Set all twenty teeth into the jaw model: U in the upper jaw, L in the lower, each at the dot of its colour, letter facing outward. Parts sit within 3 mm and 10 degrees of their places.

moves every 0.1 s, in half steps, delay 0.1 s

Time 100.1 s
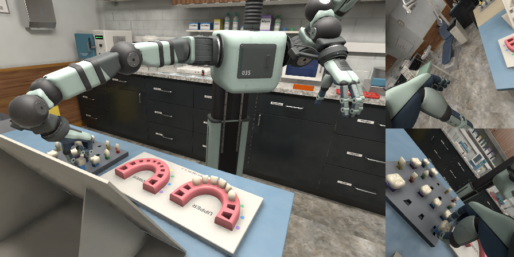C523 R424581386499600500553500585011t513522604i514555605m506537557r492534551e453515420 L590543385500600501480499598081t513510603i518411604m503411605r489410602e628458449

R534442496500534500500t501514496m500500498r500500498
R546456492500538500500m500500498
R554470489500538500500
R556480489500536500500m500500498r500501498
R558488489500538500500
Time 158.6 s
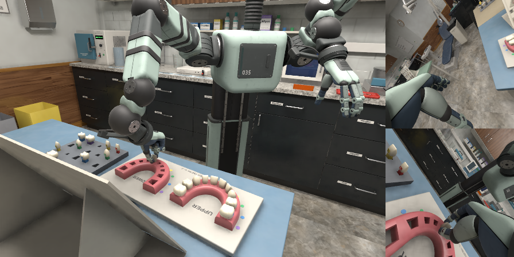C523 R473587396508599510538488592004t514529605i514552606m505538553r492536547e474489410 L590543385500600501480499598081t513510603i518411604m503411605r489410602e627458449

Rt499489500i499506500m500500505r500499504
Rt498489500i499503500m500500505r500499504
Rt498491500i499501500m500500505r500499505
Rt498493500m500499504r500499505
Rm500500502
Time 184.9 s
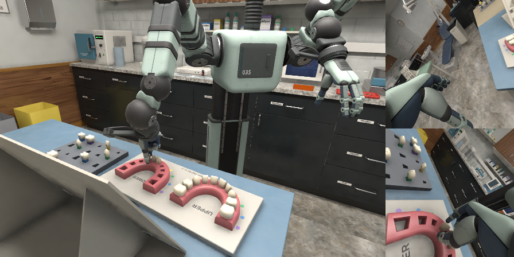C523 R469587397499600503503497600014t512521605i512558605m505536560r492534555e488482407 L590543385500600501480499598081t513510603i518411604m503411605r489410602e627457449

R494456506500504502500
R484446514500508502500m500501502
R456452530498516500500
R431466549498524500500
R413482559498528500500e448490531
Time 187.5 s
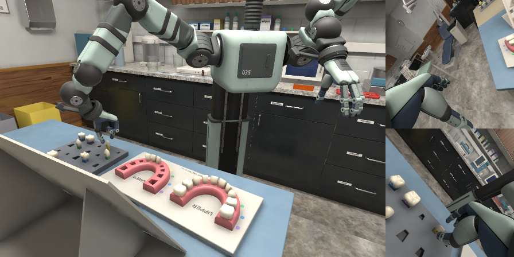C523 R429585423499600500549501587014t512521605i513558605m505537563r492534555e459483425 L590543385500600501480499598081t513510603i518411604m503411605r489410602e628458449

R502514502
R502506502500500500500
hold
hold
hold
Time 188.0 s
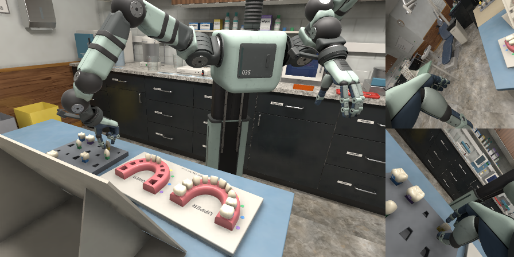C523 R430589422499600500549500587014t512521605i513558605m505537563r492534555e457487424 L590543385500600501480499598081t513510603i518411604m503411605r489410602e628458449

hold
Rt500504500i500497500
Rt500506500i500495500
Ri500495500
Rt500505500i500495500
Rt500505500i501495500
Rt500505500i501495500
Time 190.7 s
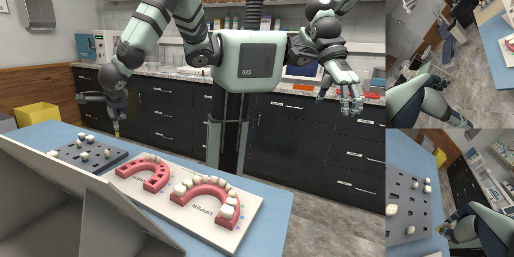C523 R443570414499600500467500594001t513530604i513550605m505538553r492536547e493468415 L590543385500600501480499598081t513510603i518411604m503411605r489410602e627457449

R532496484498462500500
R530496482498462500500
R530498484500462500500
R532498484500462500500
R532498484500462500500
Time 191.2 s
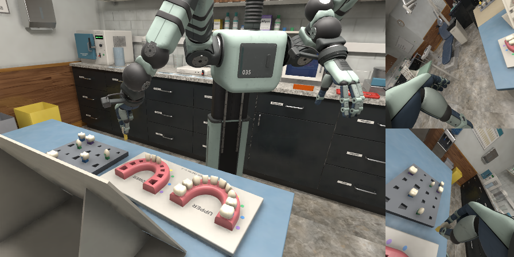C523 R451570408499600500436500577001t513530604i513550605m505538553r492536547e505467415 L590543385500600501480499598081t513510603i518411604m503411605r489410602e627457449

R532498482500462500500
R530498484498464500500
R530498484498462500500
R530496484500462500500
R530498484500462500500
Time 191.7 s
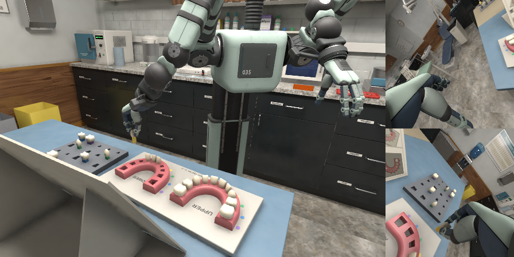C523 R459570403499600499413500550001t513530604i513550605m505538553r492536547e516465417 L590543385500600501480499598081t513510603i518411604m503411605r489410602e627457449

R530498484500462500500
R532498484500462500500
R530498482498462500500
R530498484498462500500e534502512
R530498484500462500500
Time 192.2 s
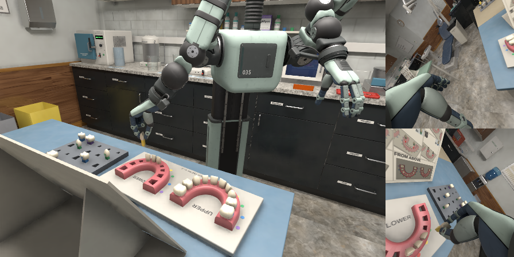C523 R467570398499600498401500517001t513530604i513550605m505538553r492536547e525465420 L590543385500600501480499598081t513510603i518411604m503411605r489410602e627458449

R530498484500462500500
R530500484500462500500e500490508
R528502484500462500500e492490508
R528504482498464498500e502496504
R530508482500464498500e506502502
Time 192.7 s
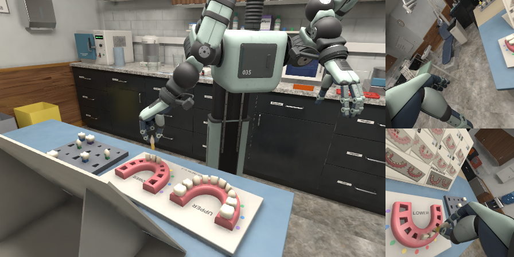C523 R474570393500600498402500482001t513530604i513550605m505538553r492536547e528463423 L590543385500600501480499598081t513510603i518411604m503411605r489410602e627458449

R530516484500464500500e490504492
R524526488498468500500e482512480
R514532494498478500500e488520474
R506530500500490500500
R500522502
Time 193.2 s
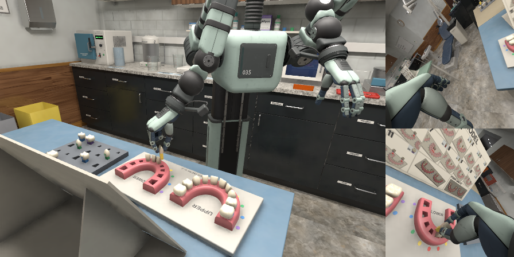C523 R480577389500600499409499459001t513530604i513550605m505538553r492536547e525466419 L590543385500600501480499598081t513510603i518411604m503411605r489410602e627458449

R500514502
R500508502
hold
hold
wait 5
R502502502500500508500
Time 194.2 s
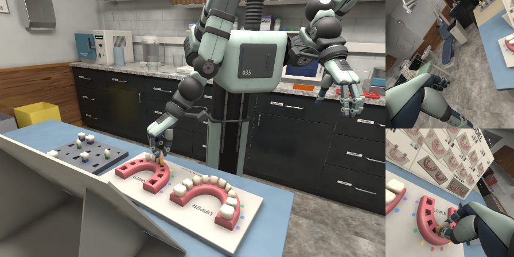C523 R480579389500600498409500459001t513530604i513550605m505538553r492536547e525468417 L590543385500600501480499598081t513510603i518411604m503411605r489410602e627458449

R504506504500500512500
R504510504500500510500
R502512502
R500516502
R498520504
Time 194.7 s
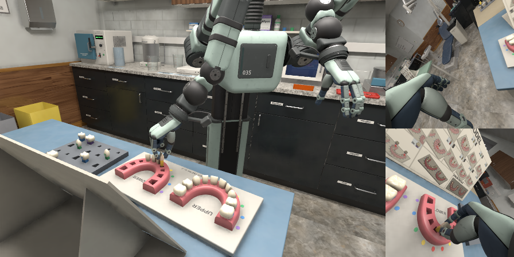C523 R480582389494600499409494459001t513530604i513550605m505538553r492536547e530473415 L591543385500600501480499598081t513510603i518411604m503411605r489410602e627458449

R498520502
R500518502
R502512502
R500506502
hold
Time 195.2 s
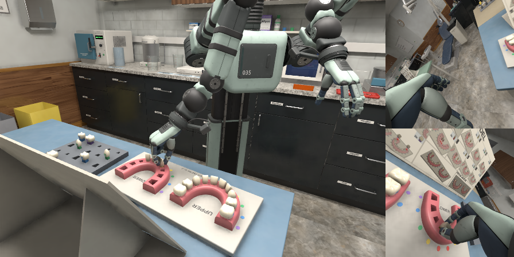C523 R480587390494600499409494459001t513530604i513550605m505538553r492536547e531477412 L590543385500600501480499598081t513510603i518411604m503411605r489410602e627458449

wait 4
R500500502
hold
hold
Rt500507498i501493498
Rt500499500i500499500
Ri500501500
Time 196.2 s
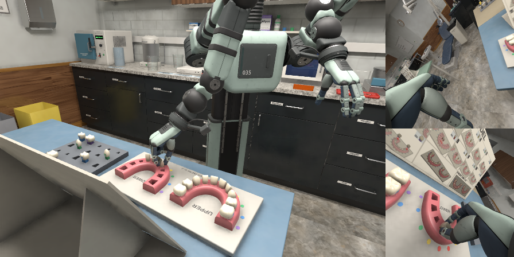C523 R480587389494600499409494459002t513530604i513550605m505538553r492536547e531478412 L590543385500600501480499598081t513510603i518411604m503411605r489410602e627458449

Rt500499500
Rt500499500i500501500
hold
Rt500494500i500505500
Rt500490500i500508500m500501503r500499504
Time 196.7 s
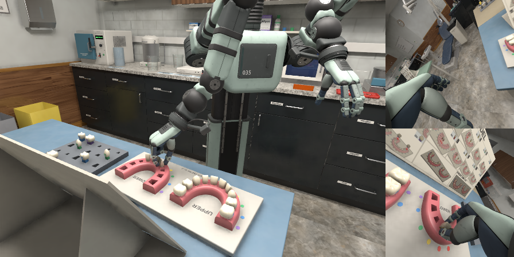C523 R480587389494600499409494459004t513528604i513552605m505538553r492536547e530478412 L590543385500600501480499598081t513510603i518411604m503411605r489410602e627458449

Rt500488500i500507500m500499504r500499505
Rt500489500i500503500m500498506r500500506
Rt500495500m500499505r500499505
Rt500501500m500500504r500499504
R500492502t500503501m500500502
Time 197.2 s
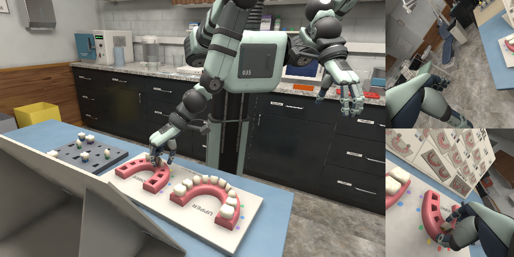C523 R480587389494600499409494459019t513516604i513559605m505537559r492534554e531478412 L590543385500600501480499598081t513510603i518411604m503411605r489410602e627458449

R500482502m500500502
R496466504498498500500t500502500
R488450508498496500500
R466448516500490498500m500500501
R434458529502484498500
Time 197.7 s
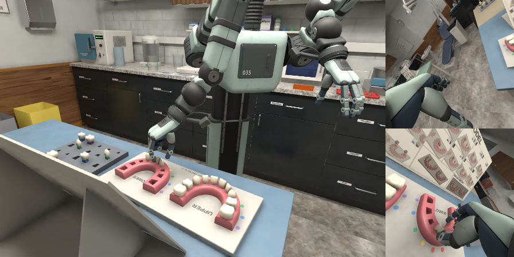C523 R478579390494600498410494457016t513519604i513559605m505537562r492534555e527469417 L590543385500600501480499598081t513510603i518411604m503411605r489410602e627458449

R410474539500480498500
R400486543500478498500
R396494545500476498500
R396496547502476498500
R397496549502476498500e341488582
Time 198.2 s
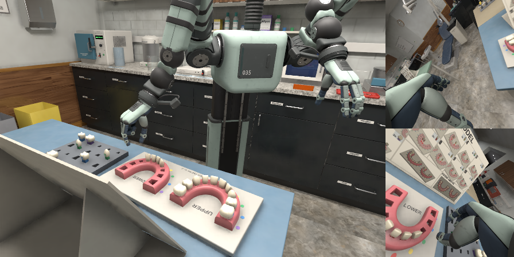C523 R456574399496600498419496442016t513520604i513559605m505537562r492534555e498461421 L590543385500600501480499598081t513510603i518411604m503411605r489410602e627458449

R399498549502474500500e379502571
R399498549502474500500e418518541
R398496547500474500500e442530513
R398496545500474500500e448542497
R398498547500476500500e444552493
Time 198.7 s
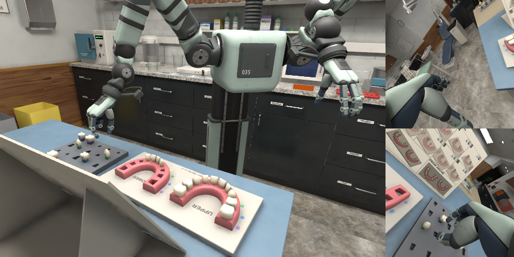C523 R426574413499600499435498424016t513520604i513559605m505537562r492534555e465465435 L590543385500600501480499598081t513510603i518411604m503411605r489410602e628458449

R404502545500478498500e440552507
R418508541500480498500e442554513
R440514531500484498500e452552508
R466520518500490500500
R486522508500494500500
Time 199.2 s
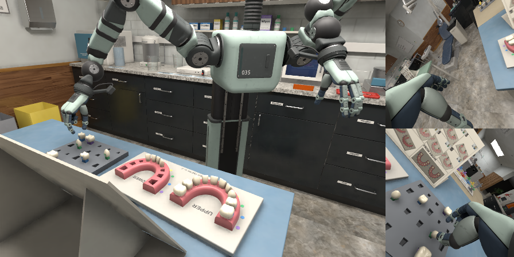C523 R404577423501600500450500413016t513520604i513559605m505537562r492534555e452478437 L590543386500600501480499598081t513510603i518411604m503411605r489410602e628458449

R498518504
R502510502
hold
hold
hold
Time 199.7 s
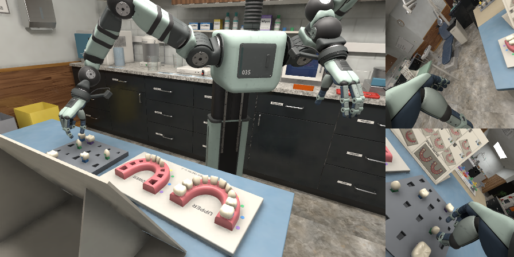C523 R403581424501600500452500412016t513520604i513559605m505537562r492534555e450480438 L590543385500600501480499598081t513510603i518411604m503411605r489410602e628458449

hold
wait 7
R502510504
R502524504
R502532502498500502500
R502530502
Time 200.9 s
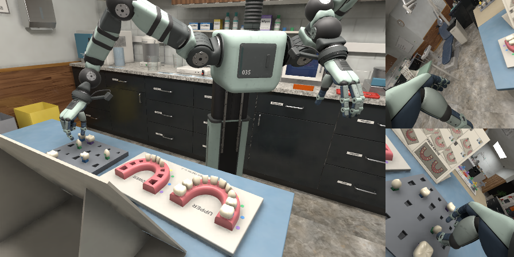C523 R404583424501600500452500412016t513520604i513559605m505537562r492534555e449482438 L590543385500600501480499598081t513510603i518411604m503411605r489410602e628458449

R502524502
R502514504
R502506502
hold
hold
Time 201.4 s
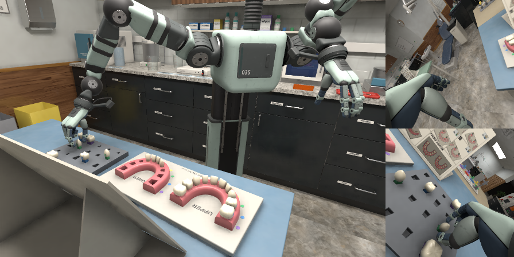C523 R404589423500600499452499412016t513520604i513559605m505537562r492534555e447486439 L590543385500600501480499598081t513510603i518411604m503411605r489410602e628458449

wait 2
Rt500503500i500497500
Rt500504500i500495500
hold
Rt500504500i500495500
Rt500503500i500495500
Rt499503500i500495500
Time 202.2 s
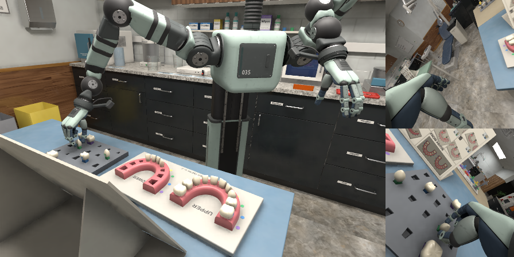C523 R404589423500600499452499412008t513524604i513553606m505537562r492534555e447486439 L590543385500600501480499598081t513510603i518411604m503411605r489410602e628458449

Rt499504500i500494500
Rt499500500i500498500
Rt501505499i501494498
Rt502510497i502489496m500500497r500500498
Rt502515495i502486494
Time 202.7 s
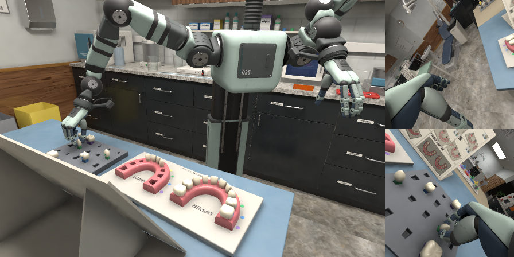C523 R404589423500600499452499412005t512525605i513549606m505537562r492534555e447486439 L590543385500600501480499598081t513510603i518411604m503411605r489410602e628458449

Ri502488495r500500497
R502488504t501515495i502486495m500500497
R502474504r500500498
R504458502500508500500m500500497r500500498
R508446500500520500500t502514496m500500497r500500498
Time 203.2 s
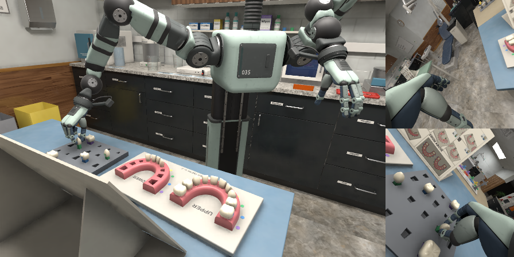C523 R403587424500600499452499412003t513527604i513549606m506537558r492534552e448484439 L590543385500600501480499598081t513510603i518411604m503411605r489410602e628458449

R512444496500532500500
R520452494500538500500m500500498r500500498
R526464492500538500500
R530472490500538500500m500500498r500501498
R534478486500540498500
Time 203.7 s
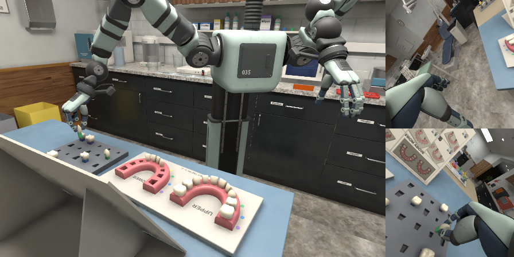C523 R407574422499600499429499429004t513527604i513549606m506537555r492534549e460472432 L590543385500600501480499598081t513510603i518411604m503411605r489410602e628458448

R538482486500540500500
R540488486500538500500
R540492486500538500500r500501499
R540494486500540500500
R540496486500540500500
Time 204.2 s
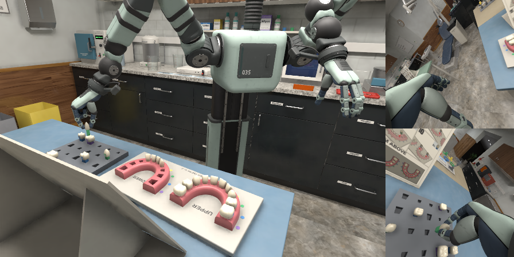C523 R418570417499600499407499462004t513527604i513549606m506537553r492535547e483467420 L590543385500600501480499598081t513510603i518411604m503411605r489410602e627458449

R540498486500540500500
R540498486500540500500
R540498486500540500500
R540498484500540500500
R540498484500538500500
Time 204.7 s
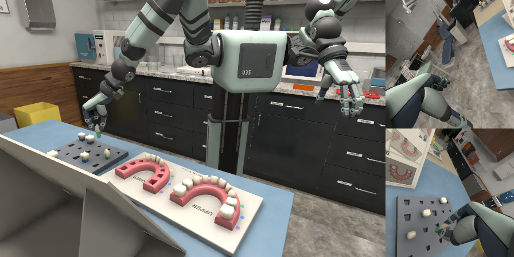C523 R427570413499600499400499495004t513527604i513549606m506537553r492536547e498469413 L590543385500600501480499598081t513510603i518411604m503411605r489410602e627458449

R540496484500538500500
R540496486500540500500
R540498486498540500500
R540498486498540500500
R540498484500538500500
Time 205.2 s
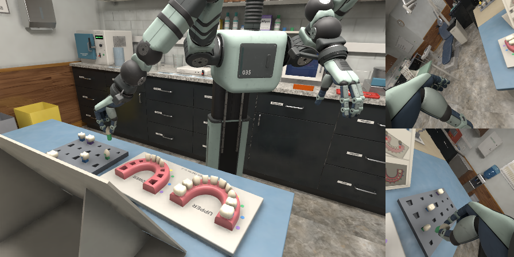C523 R439570407499600499406499534004t513527604i513549606m506537553r492536547e513471412 L590543385500600501480499598081t513510603i518411604m503411605r489410602e627458449

R540498484500538500500
R540498484500540500500
R540498484500540498500
R538498486500538498500
R538498486500538500500
